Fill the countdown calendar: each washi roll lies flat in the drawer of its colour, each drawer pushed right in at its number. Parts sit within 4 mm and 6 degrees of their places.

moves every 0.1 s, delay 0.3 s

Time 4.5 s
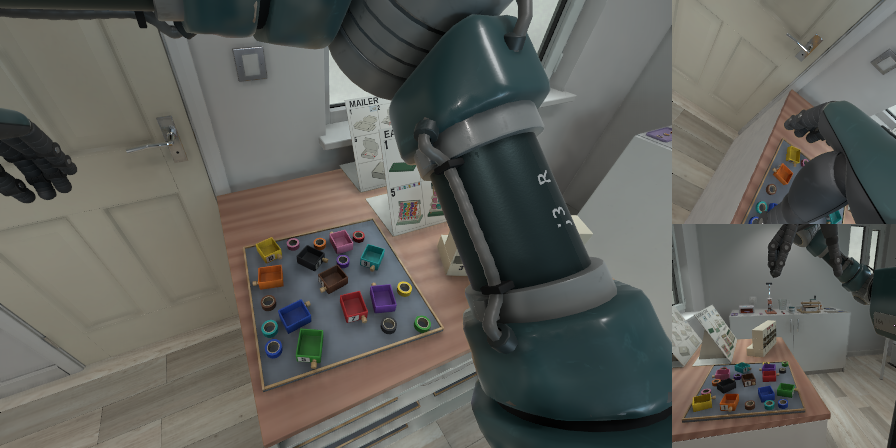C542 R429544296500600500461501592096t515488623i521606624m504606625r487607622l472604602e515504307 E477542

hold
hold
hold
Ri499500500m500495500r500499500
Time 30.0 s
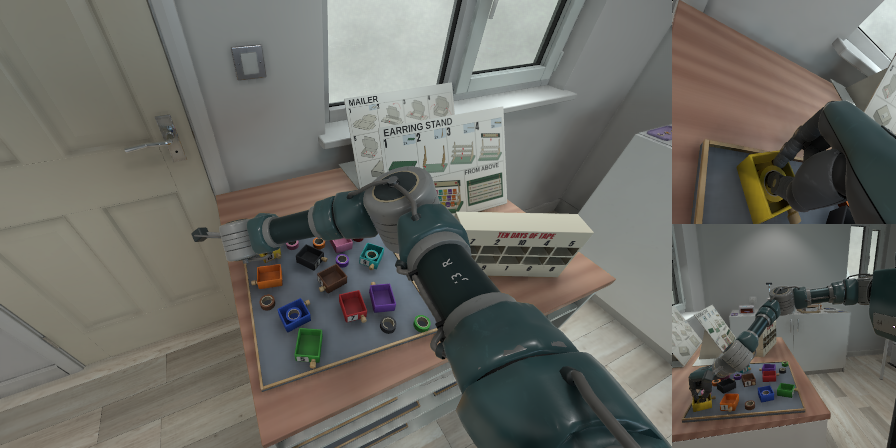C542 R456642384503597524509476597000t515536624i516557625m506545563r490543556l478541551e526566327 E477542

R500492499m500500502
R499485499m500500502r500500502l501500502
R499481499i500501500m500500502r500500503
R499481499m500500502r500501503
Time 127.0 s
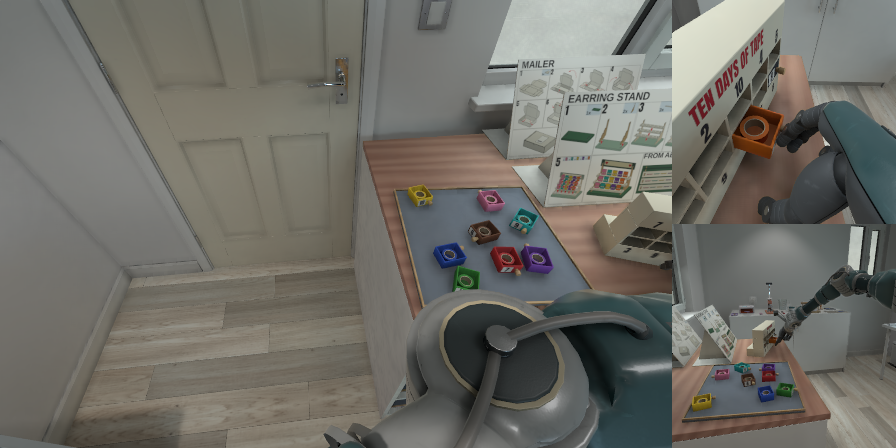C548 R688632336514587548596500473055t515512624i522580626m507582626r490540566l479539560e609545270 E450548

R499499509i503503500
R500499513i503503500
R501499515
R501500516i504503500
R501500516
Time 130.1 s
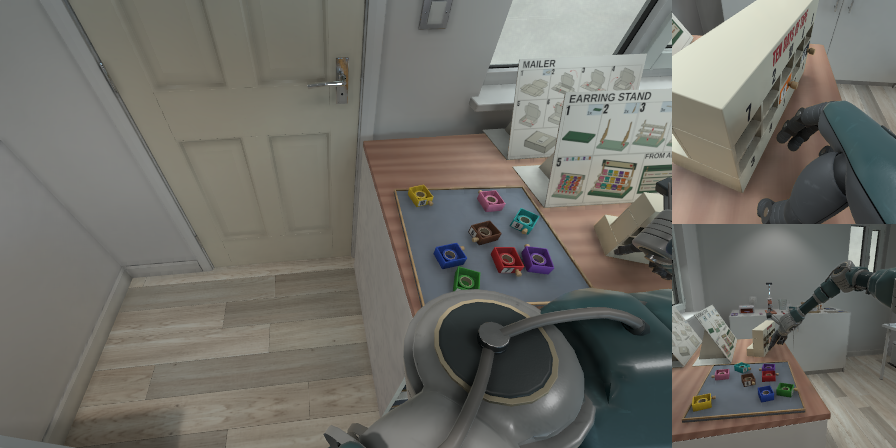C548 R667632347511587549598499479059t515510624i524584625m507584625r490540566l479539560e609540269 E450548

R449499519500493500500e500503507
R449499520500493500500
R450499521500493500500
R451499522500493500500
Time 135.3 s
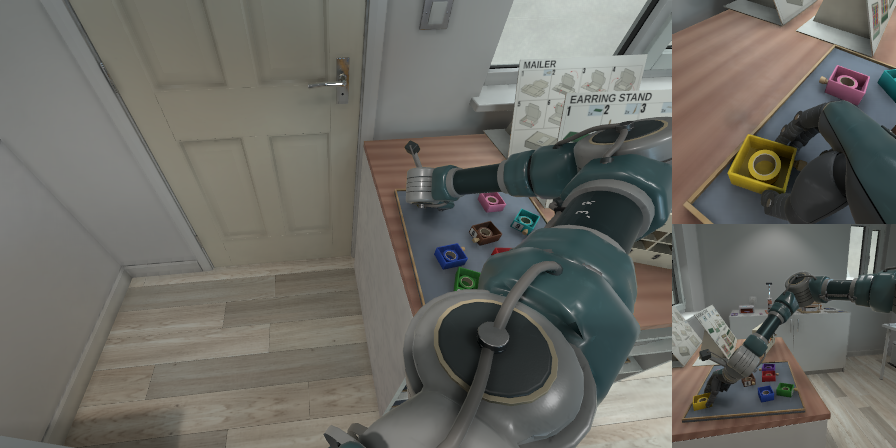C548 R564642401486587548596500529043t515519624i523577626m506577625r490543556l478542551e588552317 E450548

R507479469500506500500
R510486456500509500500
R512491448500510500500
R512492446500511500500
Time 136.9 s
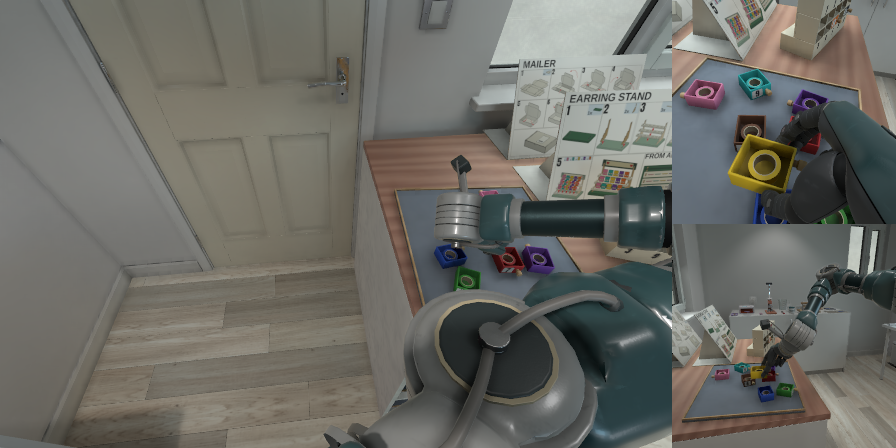C548 R576623354502586550600500497043t515519624i523577626m506577625r490543556l478542551e606543286 E450548

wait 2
B495496497
B488489493
R500500500 B478480489
B471473485
B463468481
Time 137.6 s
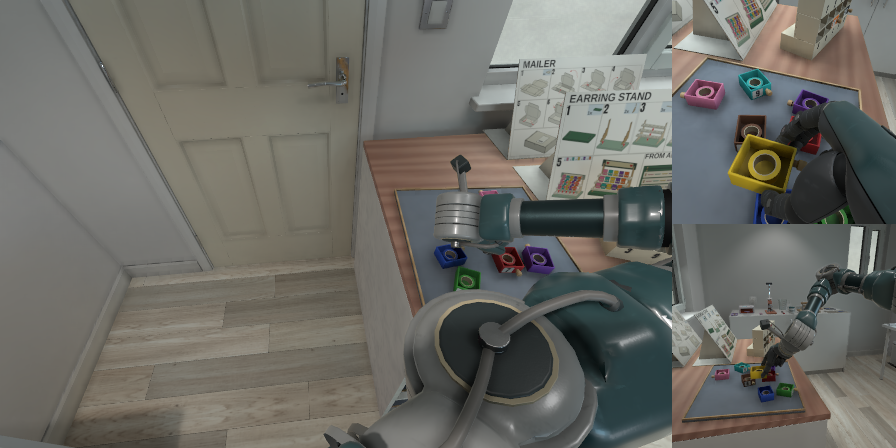C548 R576623354502586550600500497043t515519624i523577626m506577625r490543556l478542551e606543286 E450548

R501499498 B458464477
R499498498500500500500 B453460475
B451457474
B449455473
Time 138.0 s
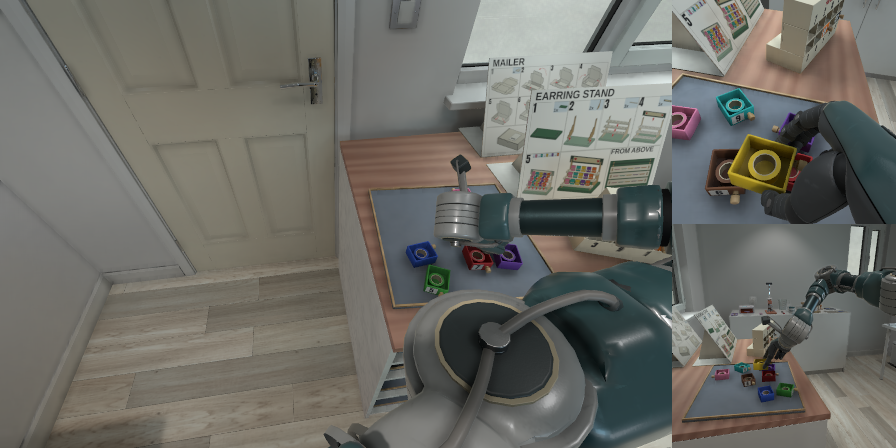C548 R576623354502587550600500497043t515519624i523577626m506577625r490543556l478542551e606543287 E450548

R500500499 B448454473
B448455473
B450457474
B453460475
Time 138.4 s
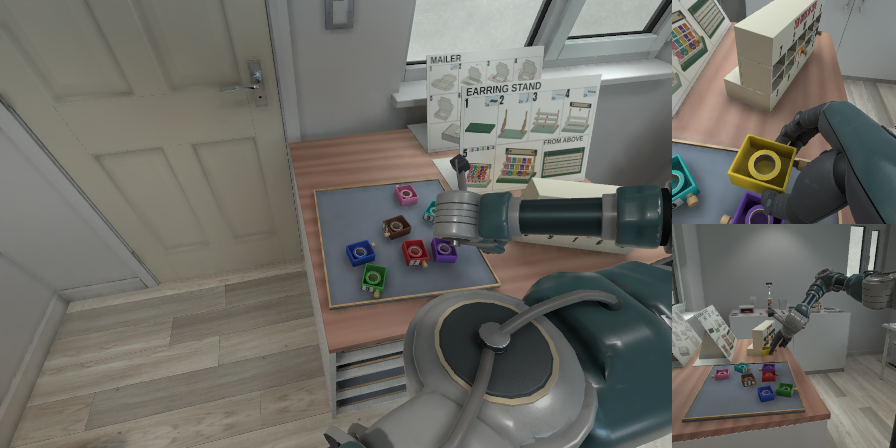C548 R576623354502587550600500496043t515519624i523577626m506577625r490543556l478542551e606543287 E450548

B458463477
B464468481
B471474484
B478481488
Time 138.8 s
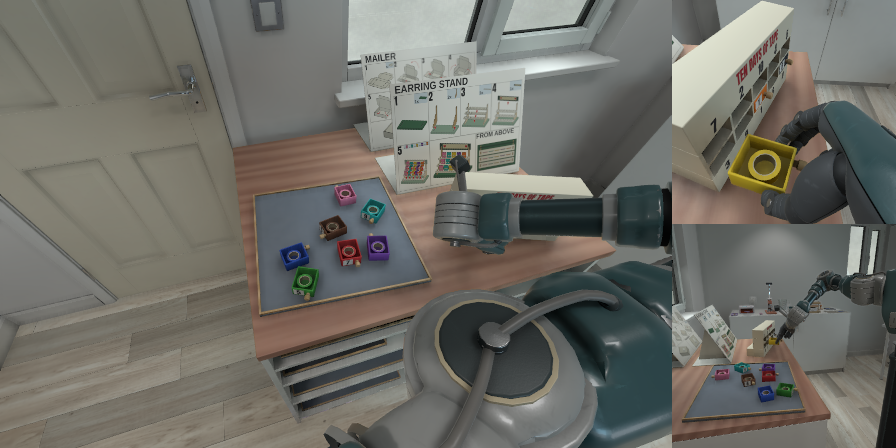C548 R576623354502587550600500497043t515519624i523577626m506577625r490543556l478542551e605543287 E450548

B486487492
hold
hold
hold
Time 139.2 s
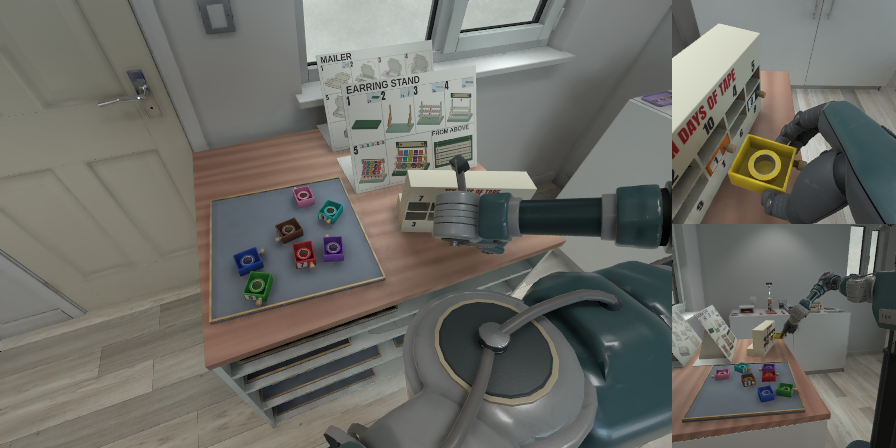C548 R575623354502587550600500497043t515519624i523577626m506577625r490543556l478542551e604543287 E450548

hold
hold
hold
hold
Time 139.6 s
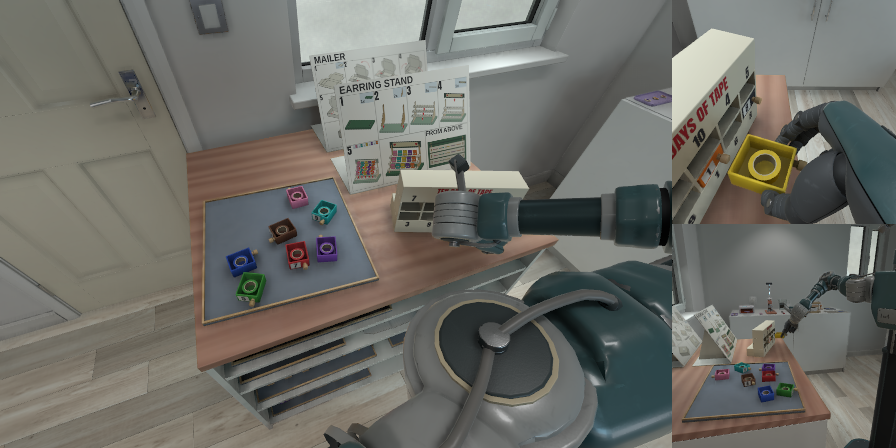C548 R575623354502587550600500497043t515519624i523577626m506577625r490543556l478542551e606543287 E450548

hold
hold
R495499505
R492498510
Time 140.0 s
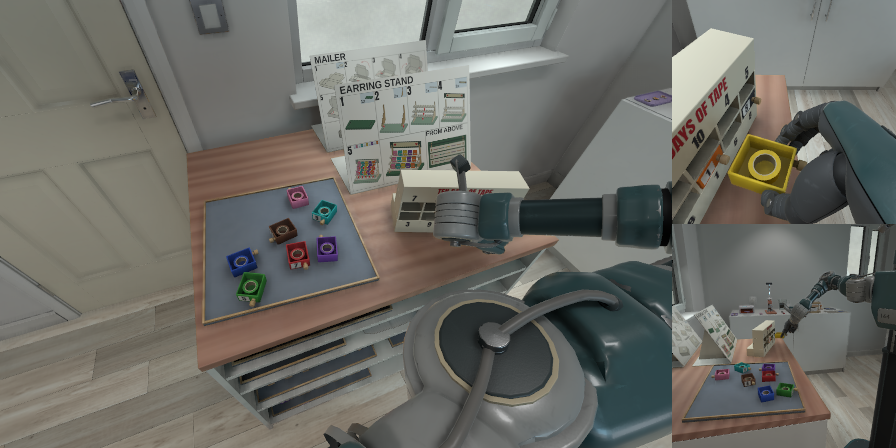C548 R576623354502587550600500497043t515519624i523577626m506577625r490543556l478542551e606543287 E450548

R493498513
R497499513
R499499509
R499500505
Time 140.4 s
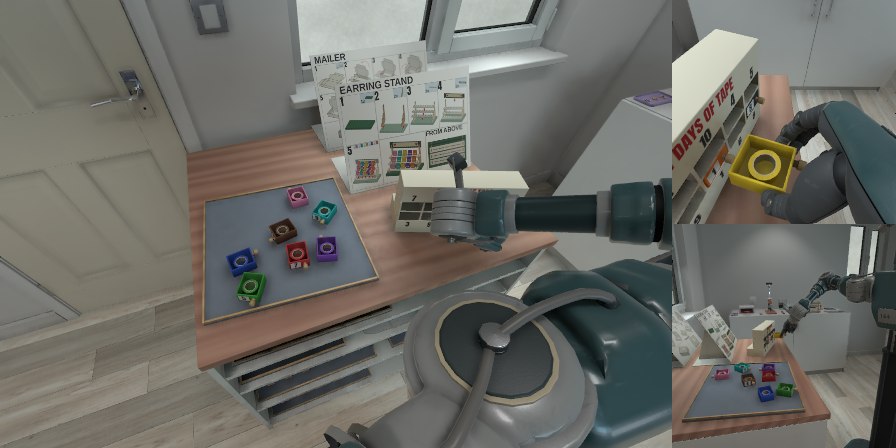C548 R575623356502587550600500497043t515519624i523577626m506577625r490543556l478542551e605544289 E450548

R499500502
hold
hold
R499499501500502499500
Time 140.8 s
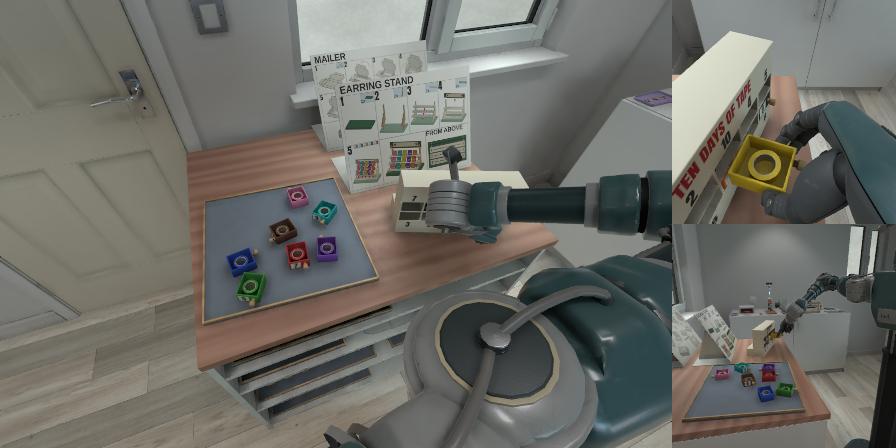C548 R574623360502587550600500496043t515519624i523577626m506577625r490543556l478542551e604544292 E450548

R499499503501503499500
R498499504
R499500504500501500500
R499500503
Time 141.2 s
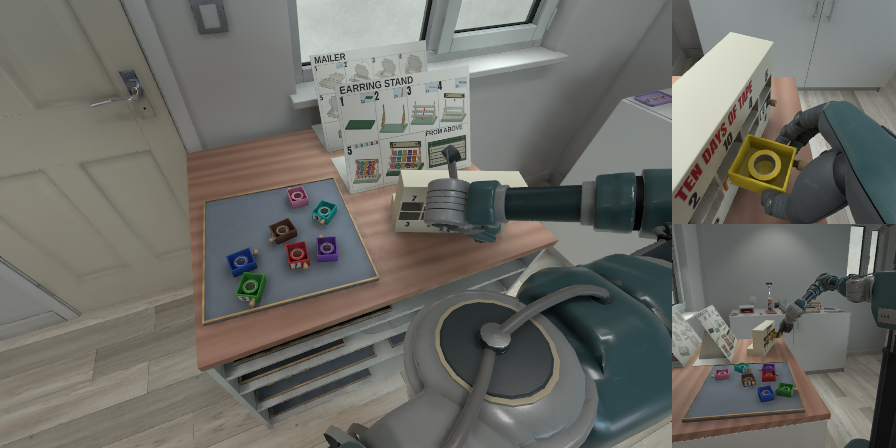C548 R574623361503586550600499495043t515519624i523577626m506577625r490543556l478542551e604545293 E450548

R500499504
R500499505
R499499506
R499499508
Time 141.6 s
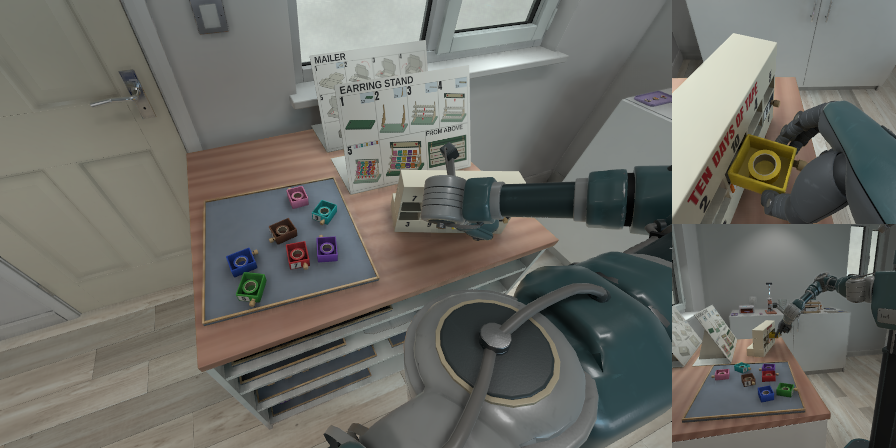C548 R574623363504586550600499494043t515519624i523577626m506577625r490543556l478542551e603545294 E450548

R499499509
R499500507t505520496i500490498m500489497
hold
hold
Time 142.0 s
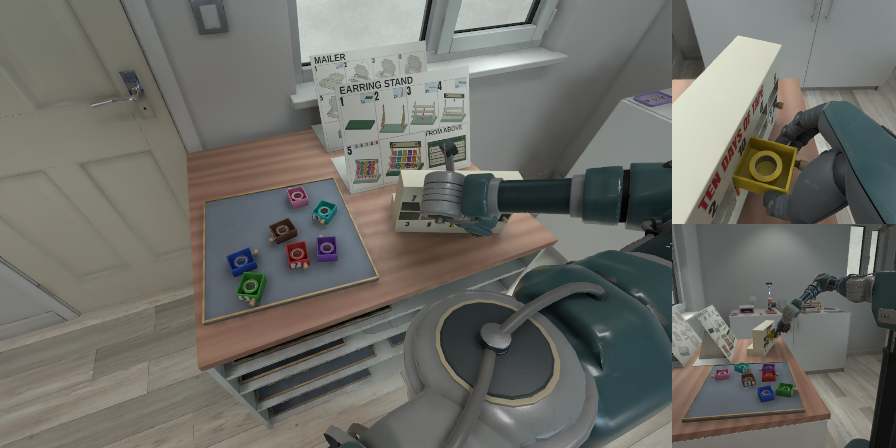C548 R574623366504586550600499493043t512519624i523577626m506578625r490543556l478542551e602545296 E450548

hold
Rt502511499i500495500m500495499
Rt499500500i500500501m500500501
Rt500499500i500501500m500501500
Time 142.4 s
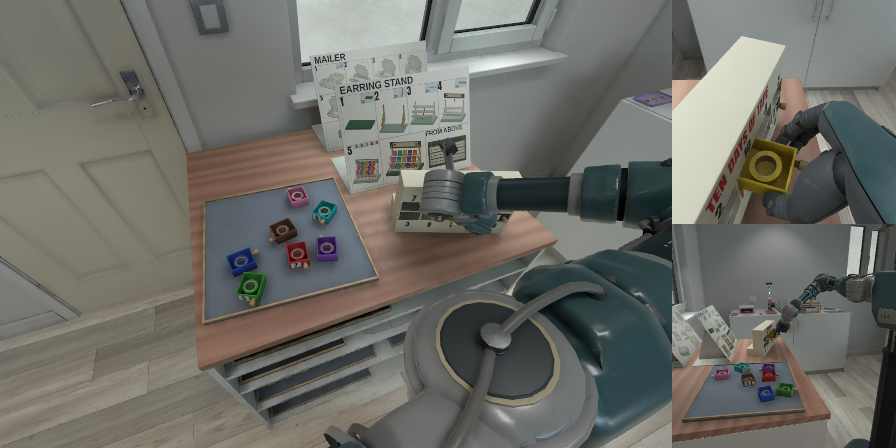C548 R574623366504586550600499493043t513519624i523576625m506577625r490543556l478542551e602546297 E450548

R498500502t500499500i500501500m500501500
Rt501498500i500502500m500502500
Rt501498500i500503500m500503500
Rt500496500i500504500m500504500
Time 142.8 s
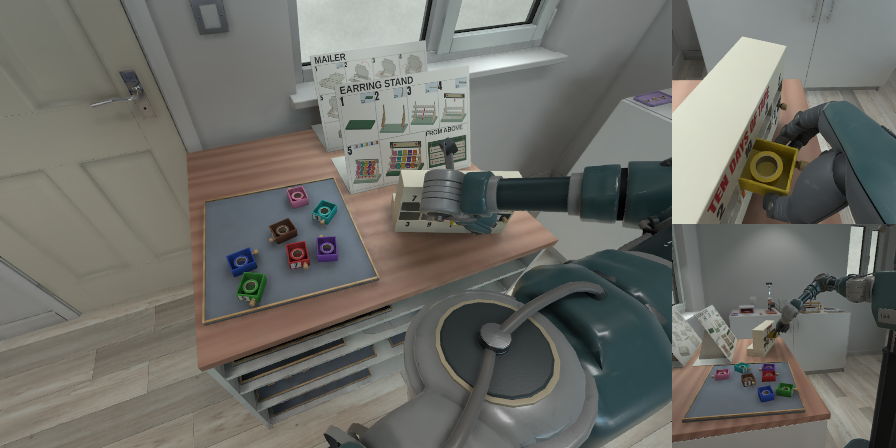C548 R574623366504586550600499493047t512517624i523578626m506579625r490543556l478542551e602546296 E450548

hold
Rt501497500i500501500m500500499r500499502l500500503
Rt502498500m500499500r500498506l501498505
R500499496r500499504l500499503e502504496
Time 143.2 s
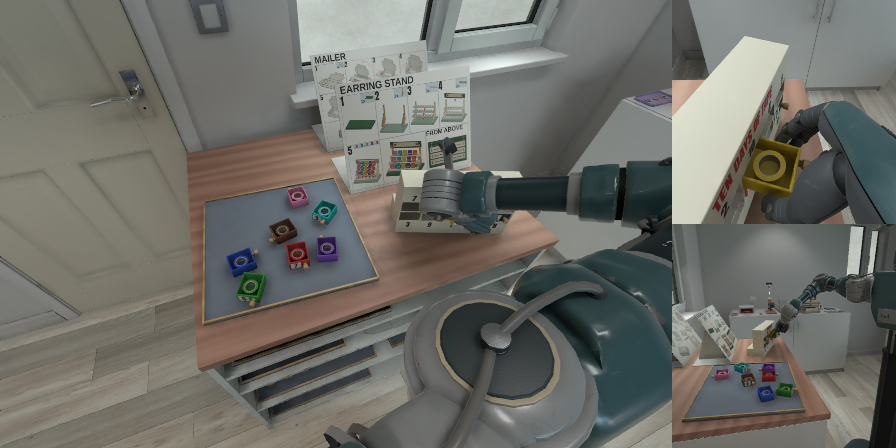C548 R574623367504586550600499494054t512514624i523582626m506583625r490543556l478542551e602546296 E450548

R499499490r500497504l501498503e503502494
R499498482t501500500r500498504l501498503
R499497476
R496497476l500500502
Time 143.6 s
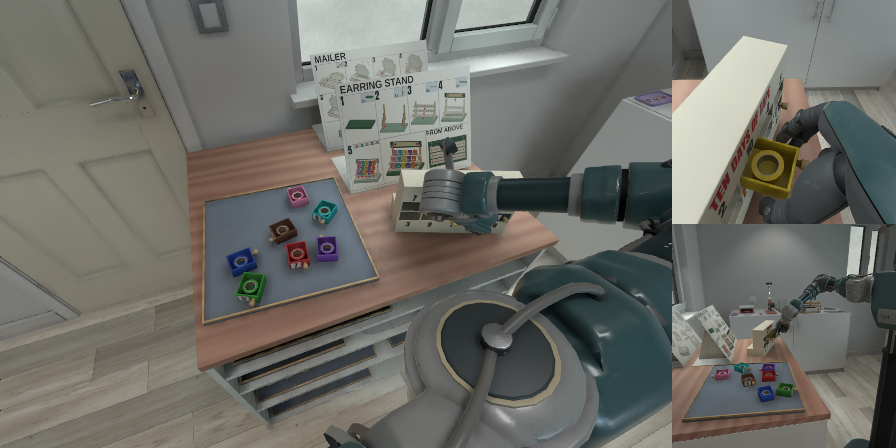C548 R574622366504586550600499494056t514512624i523582626m506582625r490541561l478540555e602546296 E450548

R491497482500499500500r500501501
R485499490499498500500r500501501
R479502497499497500500r500501501l500500501e496506512
R479504502499497500500
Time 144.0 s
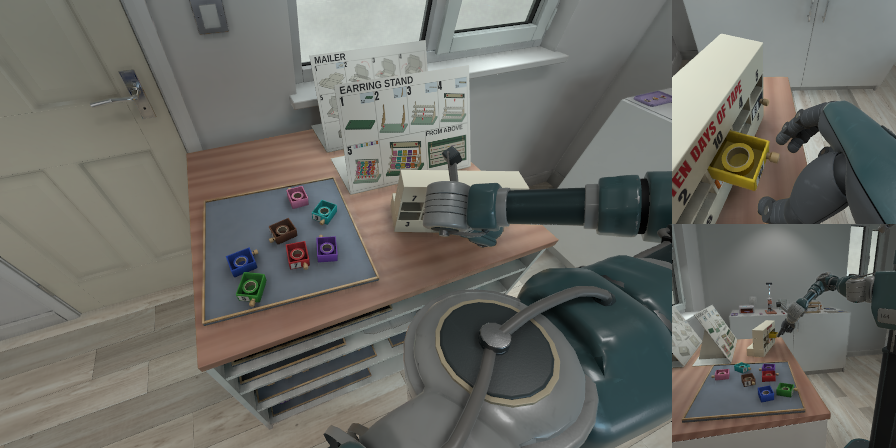C548 R573622357504586551600499494056t515512624i523582626m506582625r490539564l479539559e604544292 E450548

R485506504500498500500
R492506507
R497503511
R499500514
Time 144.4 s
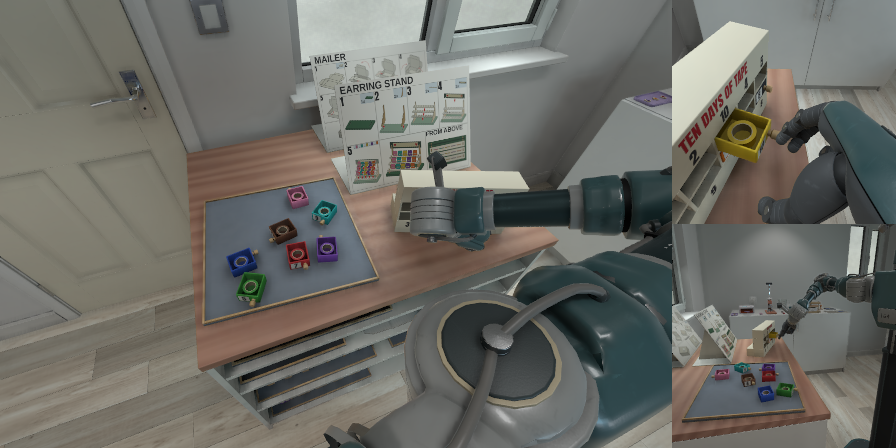C548 R566623356502587550600499498056t515512624i523582626m506582625r490540566l479539560e603546295 E450548

R500499514
R499499517
R499499518
R499499518i503501500
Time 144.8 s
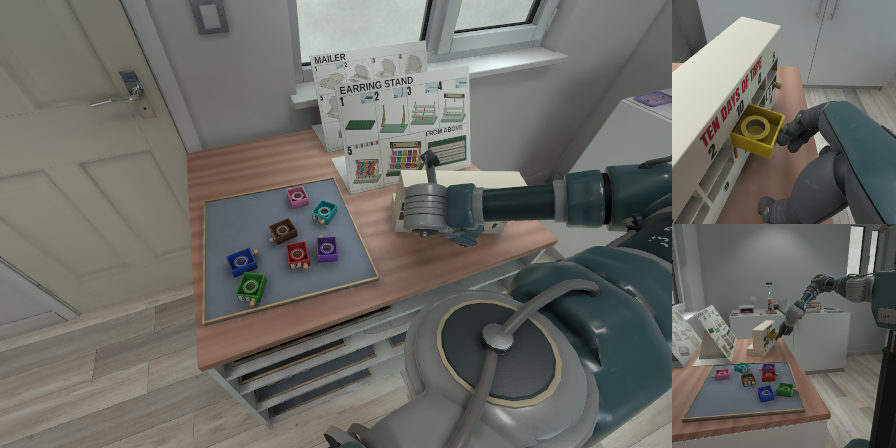C548 R565624360502587549600499498055t515512624i521582626m506582625r490540566l478539560e601547300 E450548

R499499518
R499500517
R499499513i504501500
R499499509
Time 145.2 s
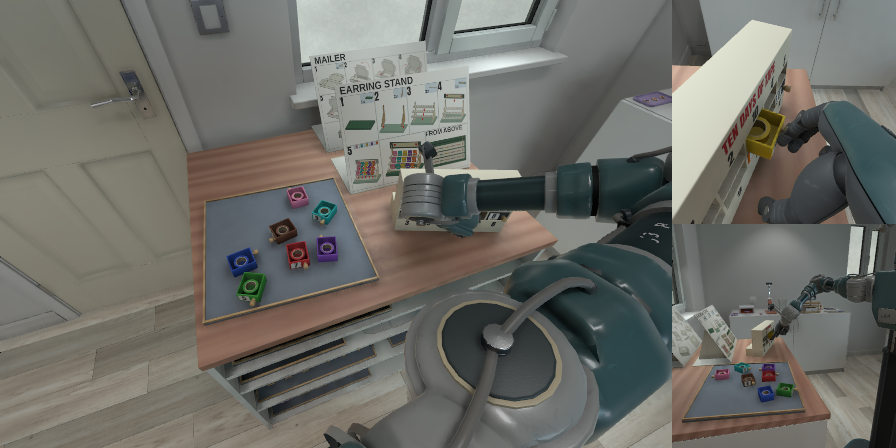C548 R565624367502587549600499497055t515512624i521581625m506582625r490540566l478539560e599548303 E450548

Ri504500500
hold
hold
Ri502502500
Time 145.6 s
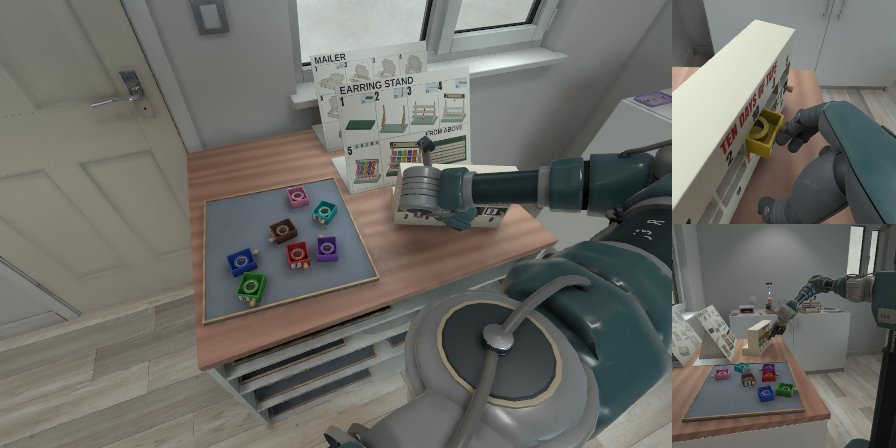C548 R565624371502587549600500497055t515512624i524581625m506582625r490540566l478539560e598548304 E450548

Rt500499500i502503500m500501500
hold
R500497500i501504500e502503497
R500492498
R500485495500500500500i501504500
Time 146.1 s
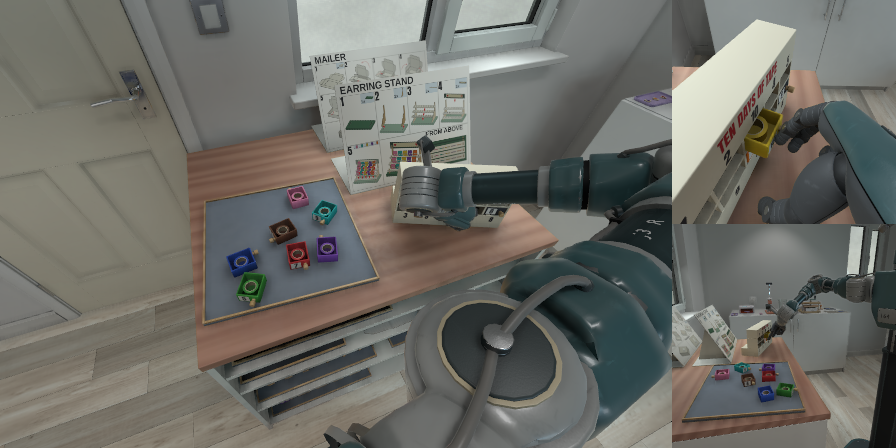C548 R565624371501587550600500498056t515511624i525581625m506583625r490540566l478539560e598548305 E450548

R499478491499501501500
R499477492498505502500t500501500i499500500
R500481497497510505500t501507500i498496500m500497499l500500499
R501486501496513507500t500502500i498498500m500498500l501500500
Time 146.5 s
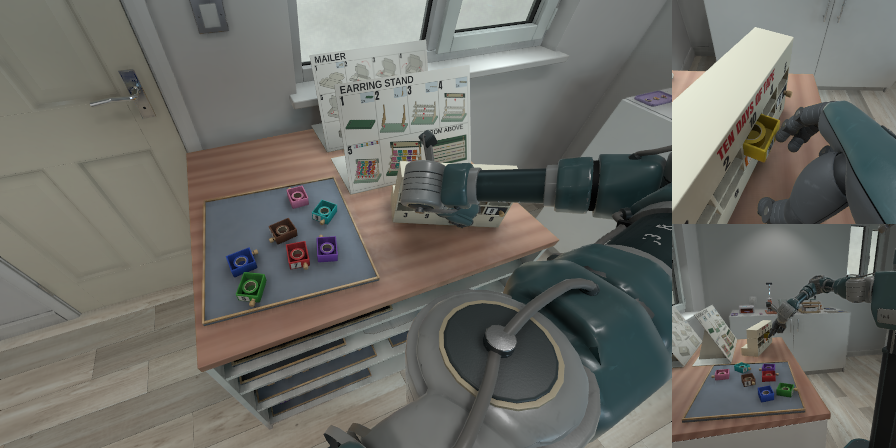C548 R565620370501587549600500497058t515511624i525585625m506583625r490540566l478539560e599548302 E450548

R501489503496514508500t500502500i499498500e499508503
R501490503496515509500t500509499i500495500m500495500r500500499l500501499e497509505
R501490503497516509500t500501500i500499500m501500500r500500501l500501500e497506506
R502490503498516509500t500497500i500498500m501500500r500500501e496498505
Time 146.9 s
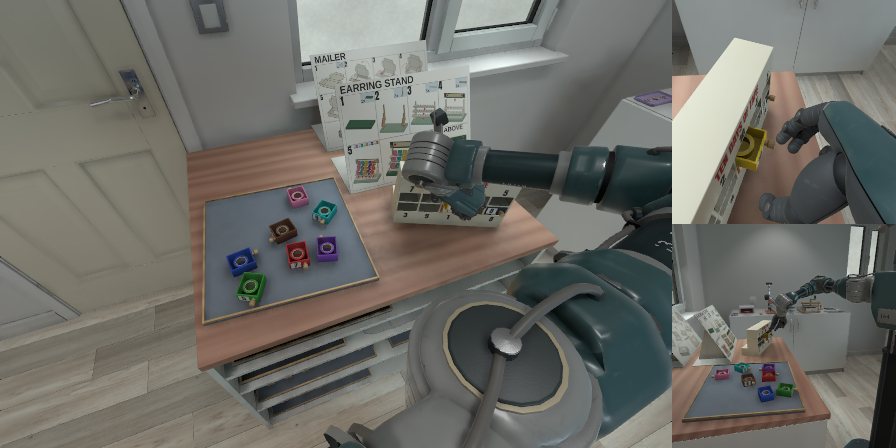C548 R565613368502589545598507483053t515515624i524583625m506581625r490540566l479539559e600549301 E450548

R502491503498516509500m500501500l500500501e496494506
R502491503498515509500e498494503
R502490504500515509500e497493504
R502492504500516509500e499491501
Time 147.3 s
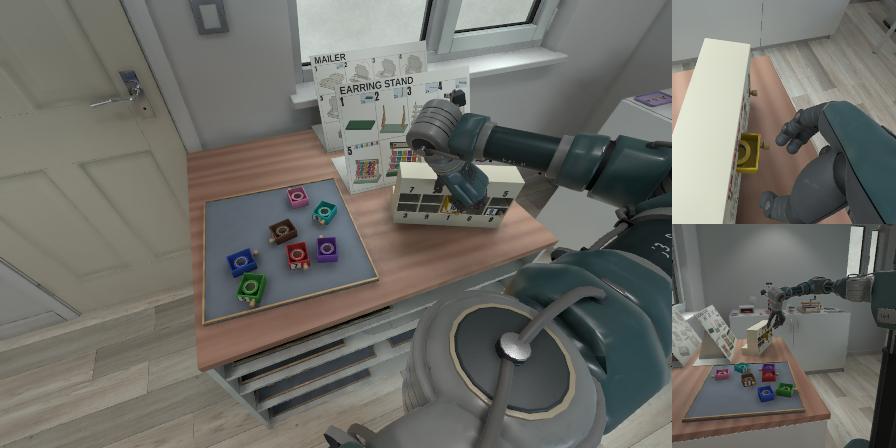C548 R566609370499591541590518460050t515516624i524580625m507580625r490540566l479540559e599550302 E450548

R503492504501516510500e499495501
R503493504502515509500e499499501
R503494505503515509500e501503499
R504496505503516509500e500503500
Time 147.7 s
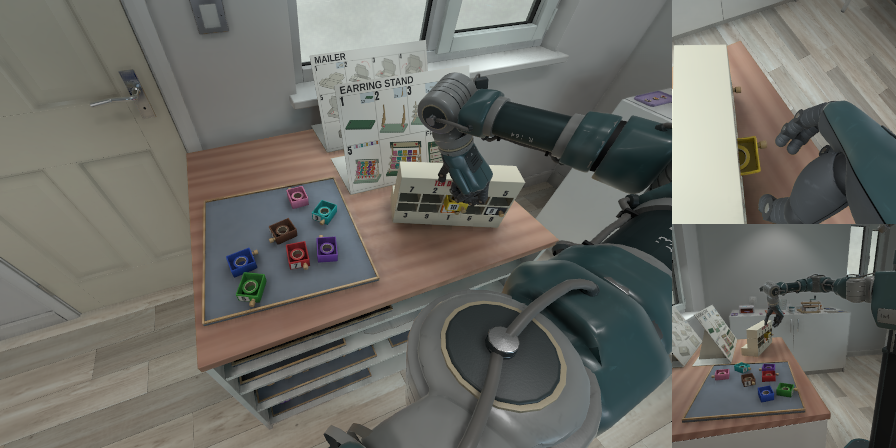C548 R567605372497591541575529441051t515514624i524580625m506580625r490540566l479539560e598547303 E450548

R504497506503516509500e501504499
R504500505504516508500
R503502505504516508500
R503504504505516508500
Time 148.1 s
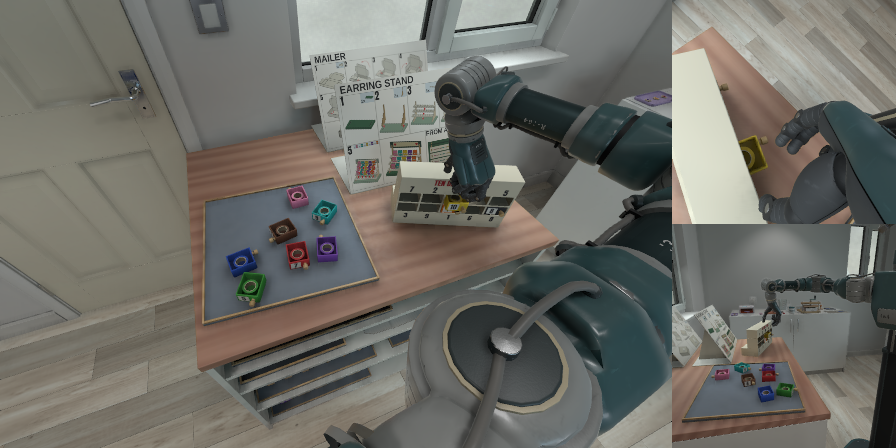C548 R569603375494589545555540427051t515514624i524580625m506580625r490540566l479539560e599548303 E450548

R503505504505515508500
R502505503506515507500
R501506503506516506500
R501507502506516506500
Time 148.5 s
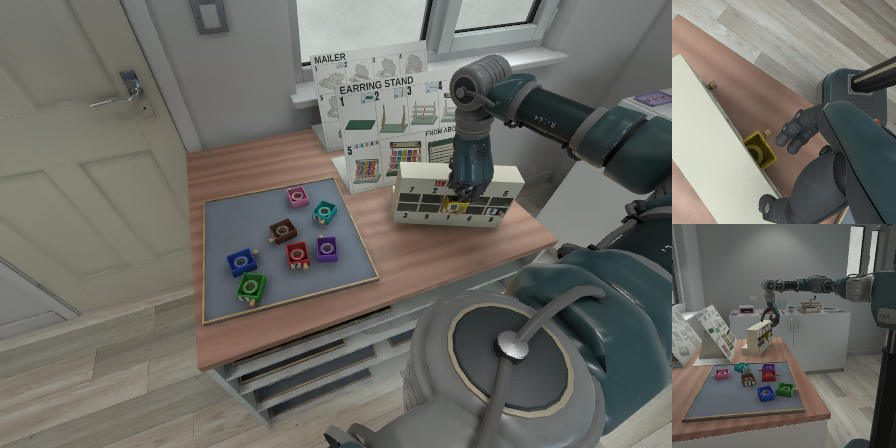C548 R570605377495585552531550420051t515514624i524580625m506580625r490540566l479539560e600549301 E450548

R501507502507515506500
R501506502506513505500
R500504501504509503500e502507497
R499502500502505502500e501506498
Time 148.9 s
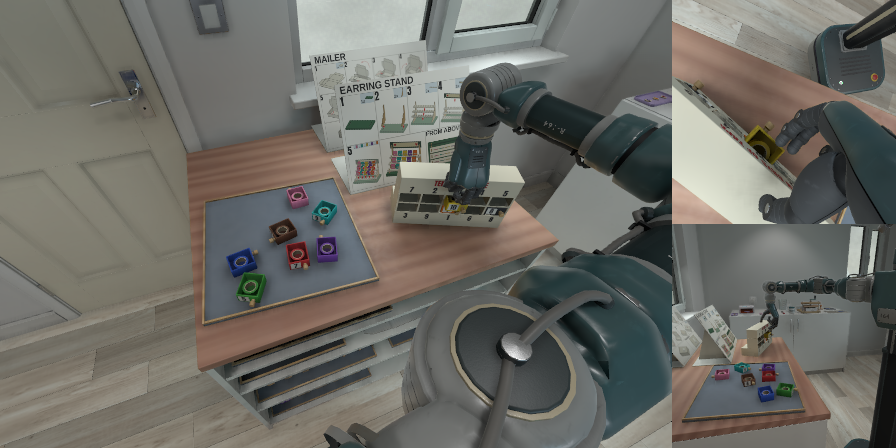C548 R571607379501580560508559420051t515514624i524580625m506580625r490540566l479539560e601550299 E450548

R499500499501502501500
hold
hold
hold
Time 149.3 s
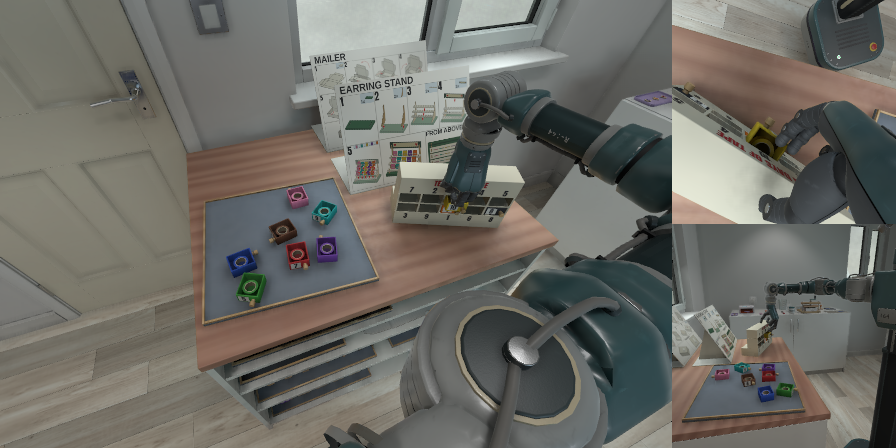C548 R572609380504577564496564423051t515514624i524580625m506580625r490540566l479539560e602552297 E450548

hold
hold
R500500499
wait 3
R499502499
R499505498
R499508495501500500500
R499508492502500500500
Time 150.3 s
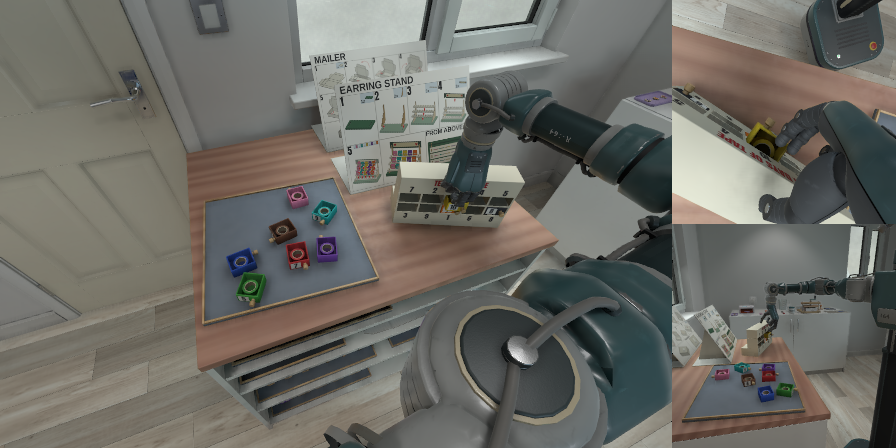C548 R572609380504577564495564423051t515514624i524580625m506580625r490540566l479539560e602552296 E450548

R499509491504500499500
R499510492507500499500
R499512493511500499500t500503500
R499513494513500499500t500508500
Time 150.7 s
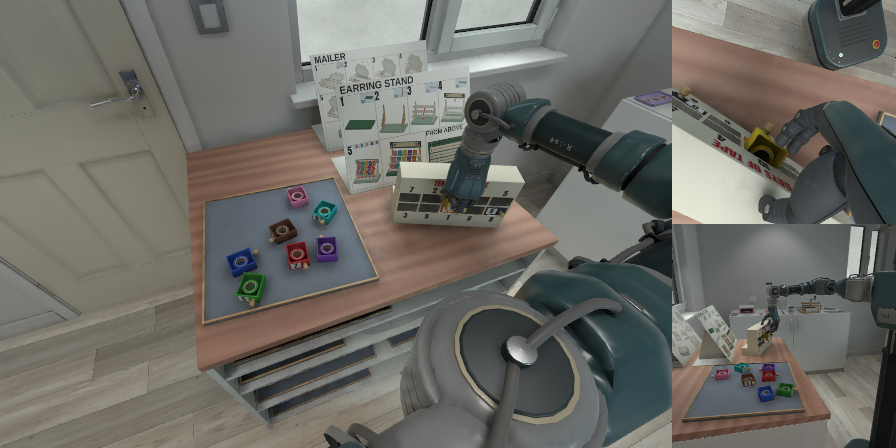C548 R572612378504576565496565424053t515512624i524579625m506580625r490540566l479539560e603552295 E450548

R499511498513500499500t500512501
R499507502512500500500t500516500
R500504505513500499500t501519500e504506489
R500503507515500499500t501521500
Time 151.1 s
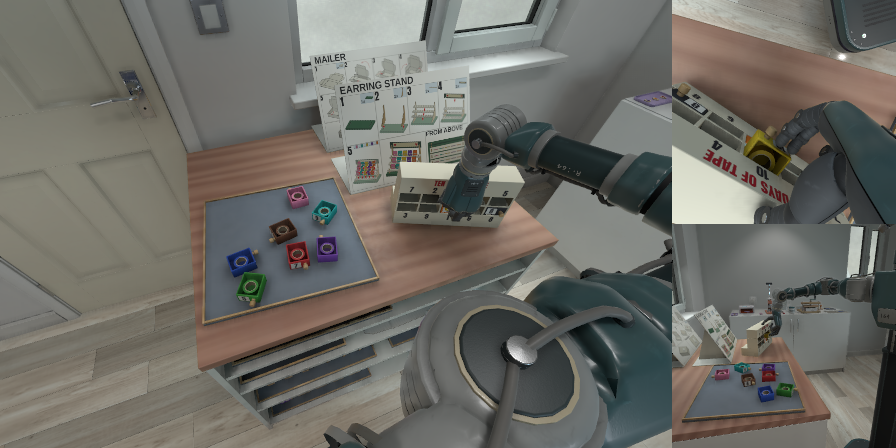C548 R572616377506563577497577437063t515502624i524579625m506580625r490540566l479539560e606552288 E450548

R501503508516500498500t501521499
R501504508517500498500t501521499
R500504507516500499500t501520498m501498501
R500504505513500499500
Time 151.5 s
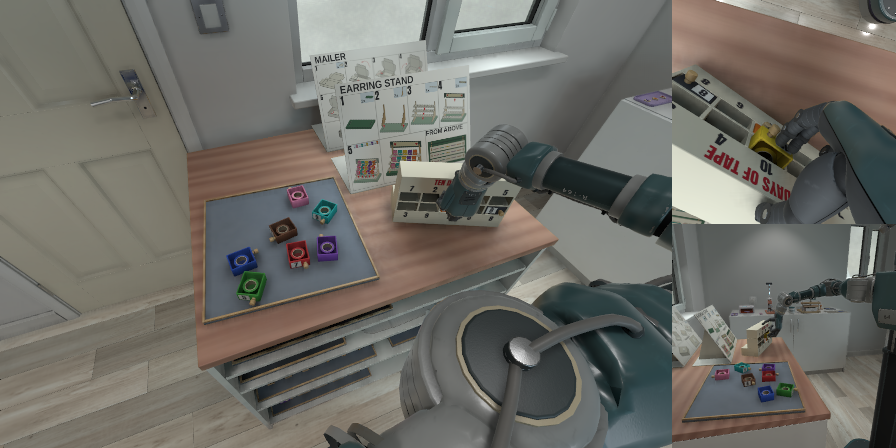C548 R572615380506547588497588454058t515507625i524580625m506581625r490540566l479539560e608553283 E450548

R500504504508500499500t501518498
hold
hold
Rm500498501
